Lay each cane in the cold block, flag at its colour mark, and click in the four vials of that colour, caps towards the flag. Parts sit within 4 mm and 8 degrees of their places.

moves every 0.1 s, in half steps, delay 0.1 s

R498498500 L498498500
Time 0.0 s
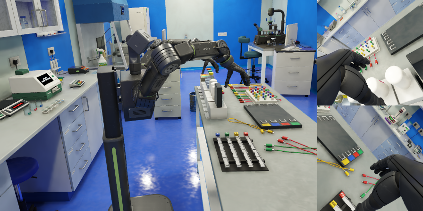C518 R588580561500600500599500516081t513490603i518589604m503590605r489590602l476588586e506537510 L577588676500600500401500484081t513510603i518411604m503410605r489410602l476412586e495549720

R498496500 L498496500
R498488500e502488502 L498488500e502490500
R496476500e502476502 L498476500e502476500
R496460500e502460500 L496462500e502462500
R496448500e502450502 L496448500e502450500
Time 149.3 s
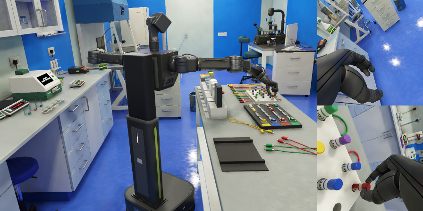C518 R686637689506590458599500515005t513526604i513552605m506537562r492534556l482532550e610574652 L428617818500600500511500401036t513485605i520436605m506436605r492466555l482467550e379562740

hold
Rt499500500i500499500
Rt501505498i501495497m500500497r500500498l500501499
Ri501495498l500500498
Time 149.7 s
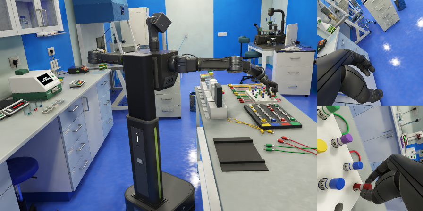C518 R686638689507591458599500515004t512526604i513550605m506537563r492534555l483533550e610574652 L428617818500600500511500401036t513485605i520436605m506436605r492466555l482467550e379562740

Rt501508498i501493498r500500497
R498494498i501494499m500500497l500500498
R498472498t501507499r500500498l500500498
R498444494502502500500m500500497r500500498e502470486
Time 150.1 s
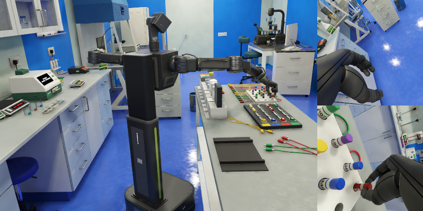C518 R686638689506591458599500515003t513528604i513550605m506537559r492534552l482533547e610574652 L428617818500600500511500401036t513485605i520436605m506436605r492466555l482467550e379562740

R494416478512502500500i501493498m500500497r500500498l500501498
R486402454524504502500
R474420418538506502500
R466450386546508504500m500500499r499501499l500501499
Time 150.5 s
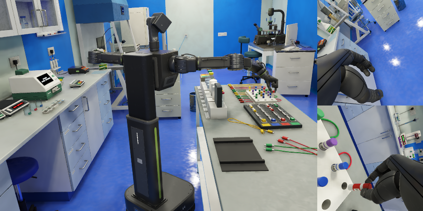C518 R685626686506593464599499514003t513528604i514550605m506537555r492534550l482534545e609568641 L428617818500600500511500401036t513485605i520436605m506436605r492466555l482467550e379562740

R460478366552508504500
R459492356554508504500
R457500354554508504500
R455502354554508504500
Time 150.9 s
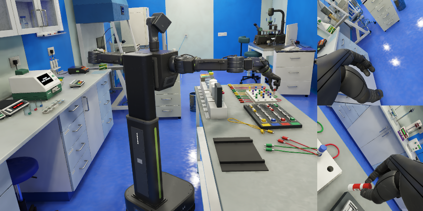C518 R680622668503599490600498510003t513528604i514550605m506537555r491535549l482535544e599570615 L428617817500600500511500401036t513485605i520436605m506436605r492466555l482467550e379562740

R453502354554508504500e394526374
R453502352554510502500e390532388
R455504354554510502500e392540406
R455506354554510504500
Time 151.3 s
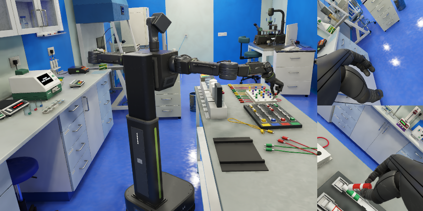C518 R673623646502598518600498504003t513528604i514550605m506537555r491535549l482535544e582574597 L428617817500600500511500401036t513485605i520436605m506436605r492466555l482467550e379562740

R457508356554508504500
R456514360554508502500
R464536382548506502500
R472558410540506502500
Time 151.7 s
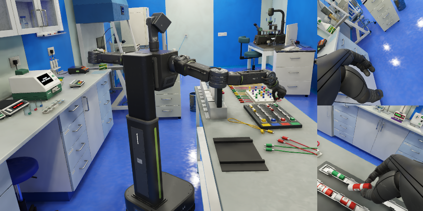C518 R667624628501591541600499500003t513528604i514550605m506537555r491535549l482535544e571579590 L428617817500600500511500401036t513485605i520436605m506436605r492466555l482467550e379562740

R482570446526504502500
R492566474
R496558490506502500500
R498548498
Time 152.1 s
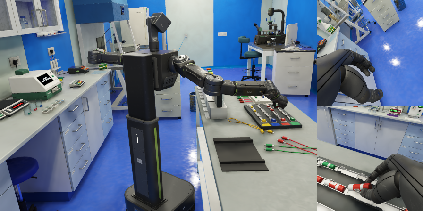C518 R664634617501582557600500497003t513528604i514550605m506537555r491535549l482535544e566588589 L428617817500600500511500401036t513485605i520436605m506436605r492466555l482467550e379562740

R498540500
R500532500
hold
hold
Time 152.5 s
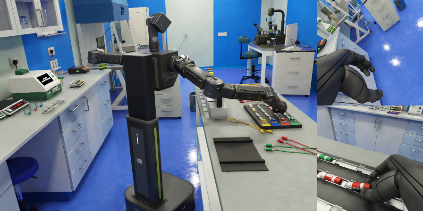C518 R663640616502582557600500497003t513528604i514550605m506537555r491535549l482535544e567591590 L428617817500600500511500401036t513485605i520436605m506436605r492466555l482467550e379562740

hold
hold
hold
R498502500t501503499i500497499
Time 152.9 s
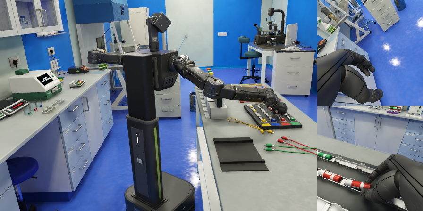C518 R664641616502582557600500497003t513528604i514550605m506537555r491535549l482535544e567591590 L428617817500600500511500401036t513485605i520436605m506436605r492466555l482467550e379562740

R498504500t499500500i500499500
Rt500499500i500501500
R500498502t500499500i500502500
R500488504t500498500i500502500
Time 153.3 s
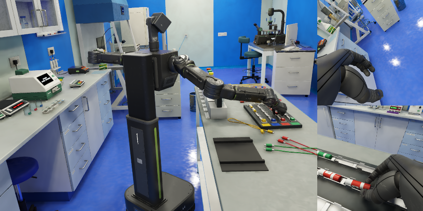C518 R663641616502582557600500497005t513526605i514551605m506537555r491535549l482535544e567591590 L428617817500600500511500401036t513485605i520436605m506436605r492466555l482467550e379562740

R500478508t500497500i500503500
R500478508i500503500m500500501r500500501l500500501
Rt500498500m500501503l500500502
Ri499502500m500500505r500500502l500498504
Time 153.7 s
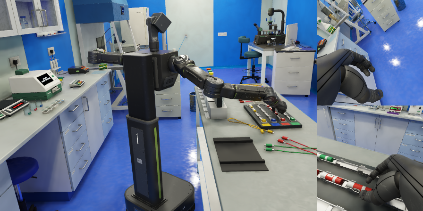C518 R663638617502582557600500497010t513523605i514554605m506537556r491535550l482535545e567590589 L428617817500600500511500401036t513485605i520436605m506436605r492466555l482467550e379562740

Rm499500505
R500498500m499500502r500500502l500500502
Rm500500502l501500501
Rt500503500i500497500m500500503r500499504l501500502
R500498504494500500500t499505500i500495500
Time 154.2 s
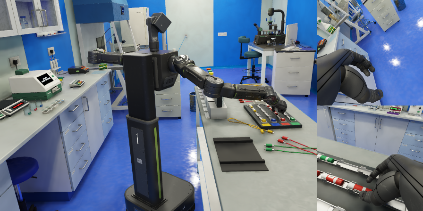C518 R663638617502582557600500497011t513523605i513556605m505537560r491535552l482533548e567590589 L428617817500600500511500401036t513485605i520436605m506436605r492466555l482467550e379562740

R500498510488500500500i500495500
R500498514484500500500t500505500i501494500e504482496
R498498518482500500500t500505500i501494500
R498500516482500500500t500505500i501494500
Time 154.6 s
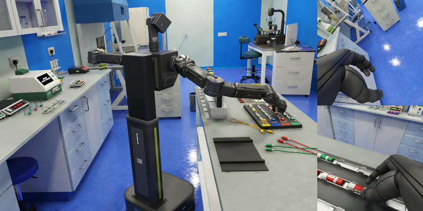C518 R664638618502585553600500497002t513529605i513549606m505537563r491534555l482533550e567587589 L428617817500600500511500401036t513485605i520436605m506436605r492466555l482467550e379562740

R498500516482500500500t500505500i501494500
R498502514484498500500t500505500
R500504512488498500500t500502499i500498499
R500506508t501506498i501493498m500500499r500500499l500500499
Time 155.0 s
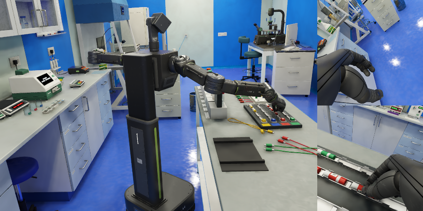C518 R663638620502589545600500497000t513533605i514544606m505537563r491534555l482533550e568584588 L428617817500600500511500401036t513485605i520436605m506436605r492466555l482467550e379562740

R500510504496500500500t501511496i502488496m500500497r500500497l500500498
R500512502t501505498i501494498
R498518500t500506498i500493497m500500497l501500498
R498524500t501510496i501491496m500500497r500500498l501500498
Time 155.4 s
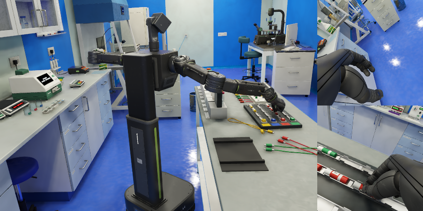C518 R663639621502590543600500497000t513534604i515542605m505537560r491534553l482533548e569583589 L428617817500600500511500401036t513485605i520436605m506436605r492466555l482467550e379562740

R500528500t501510497i501492497r500500498
R500530500m500500497l500500498
Rr500501498
R500528500498500504500t500511497l500501499
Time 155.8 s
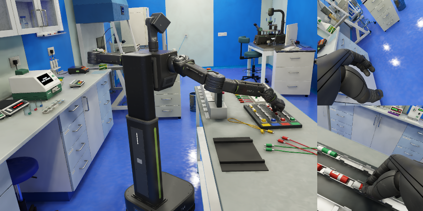C518 R663640621503590543600498497000t513533605i515541605m505537557r492534551l482533546e569584589 L427617818500600500511500401036t513485605i520436605m506436605r492466555l482467550e379562740

Rt500512496i501490496m500500499l500501499
hold
Rt501513496i502489496m500500498r500501498l500501498
R500522500i502489496l500500499
R502488504496498502500t499505498i499496498m500500501r500500501l501500500
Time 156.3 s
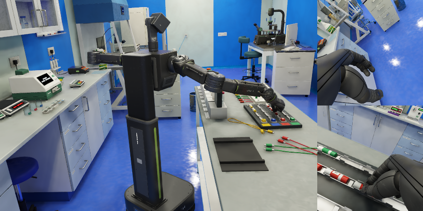C518 R663640621502590543600499497000t515534605i518542605m505537554r492535549l482535544e569584589 L427617817500600500511500401036t513485605i520436605m506436605r492466555l482467550e379562740

R504448516492494500500t497491500i495507501m500500505r500498503l500500503
R508428550484488494500t497481500i495520500m500499507r500499506l500499503
R508424586474480486500t499482500i497524501m500499506r500500504e516466504
R508444620468474482500i498517499m500500504r500500503l501498503
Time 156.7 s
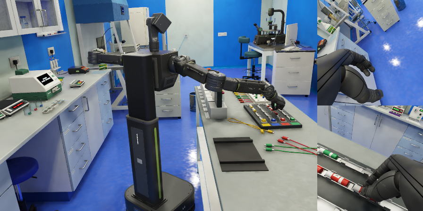C518 R664636623501592540600499499002t513527605i515547607m505537559r492534551l482534546e569581588 L428617817499600500511500401036t513485605i520436605m506436605r492466555l482467550e379562740

R510466640464470478500r500500502
R513484650462470478500
R513494652462470478500r500500501l500500501
R513496654462470480500
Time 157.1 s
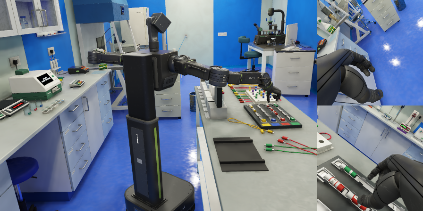C518 R666629644507598521598489516023t512514605i513564606m505537562r492534555l482532549e578575594 L428617817500600500511500401036t513485605i520436605m506436605r492466555l482467550e379562740

R511496654464470480500
R511496654464470480500
R511496654462470478500
R511498652462470478500
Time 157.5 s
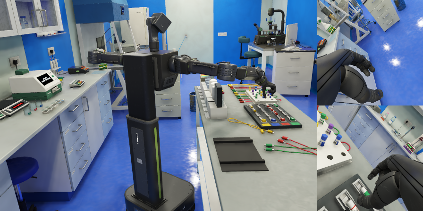C518 R668628664514599505594485532023t512514605i513564606m505537562r492534555l482532549e588573602 L428617817499600500511500401036t513485605i520436605m506436605r492466555l482467550e379562740

R511498652462470478500
R511496652462470478500e572484622
R509498652462470478500e566482630 Le502494502
R509496650462470478500
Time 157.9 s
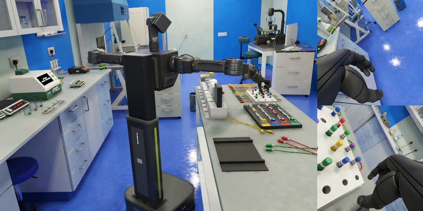C518 R671628689527595486584483552023t512514605i513564606m505537562r492534555l482532549e603570623 L428617818499600500511500401036t513485605i520436605m506436605r492466555l482467550e379561740

R509496650462470478500
R509496650462470480500
R509496650462470480500
R509498650464470480500e511496656
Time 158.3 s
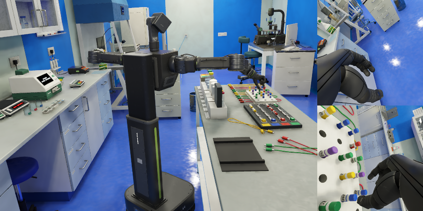C518 R673628712541587473573487567023t512514605i513564606m505537562r492534555l482532549e609568646 L428617818499600500511500401036t513485605i520436605m506436605r492466555l482467550e379561740

R509500648464468478500e501502660
R509500648464468478500e487504662
R509504642464470480500
R508520618472478484500
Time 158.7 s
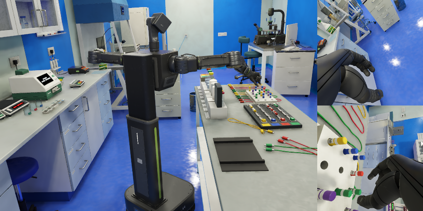C518 R676628735554576464560495580023t512514605i513564606m505537562r492534555l482532549e609569670 L428617818499600500511500401036t513485605i520436605m506436605r492466555l482467550e379561740

R504536586482484488500
R502536550
hold
hold
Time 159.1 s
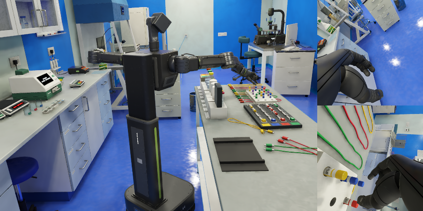C518 R677632749562568461553500585023t512514605i513564606m505537562r492534555l482532549e605574684 L428617818500600500511500401036t513485605i520436605m506436605r492466555l482467550e379561740

hold
R500500498500500500500
hold
hold
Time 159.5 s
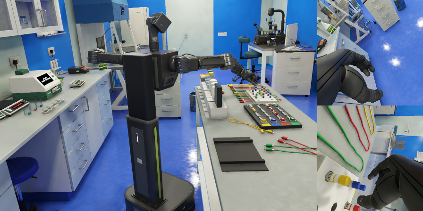C518 R677632749562568462552500585023t512514605i513564606m505537562r492534555l482532549e604574684 L428617818500600500511500401036t513485605i520436605m506436605r492466555l482467550e379561740

R500514494t501504500i500496500
R500528494t501509500i500491500
R498534494t500513500i500487500
R498532496t500512500i500488500
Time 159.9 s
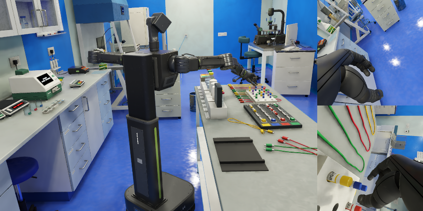C518 R677635749562568462552500585015t513520605i513558606m505537562r492534555l482532549e604576685 L428617818500600500511500401036t513485605i520436605m506436605r492466555l482467550e379561740

R500520496t500504499i500495499m500500499
Rt500501500i500497500m500499500
Rt501503499i501495499
Rt501509498i501491498m500500498r500500498l500501499
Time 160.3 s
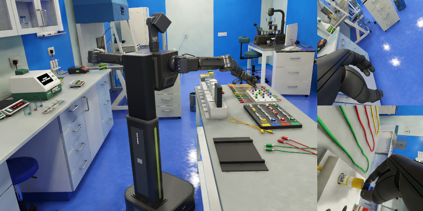C518 R677638749562568461553500585005t512526604i513551606m505537562r492534555l482532549e604578685 L428617818500600500511500401036t513485605i520436605m506436605r492466555l482467550e379561740

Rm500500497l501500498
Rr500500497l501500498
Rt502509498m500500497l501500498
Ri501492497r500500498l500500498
